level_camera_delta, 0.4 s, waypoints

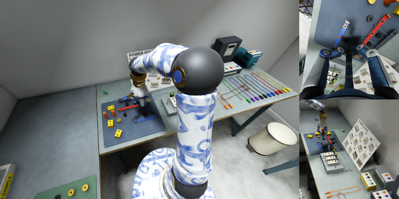R -52 555 454, -1 100 1, -31 -1 95, 12, tips 0 -13 146, 12 7 146, -13 7 146. Base. Camera 690, 0 76 65, 100 0 0

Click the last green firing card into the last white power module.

R633461561499500499488t500508496i488493493m512493493 B500500500
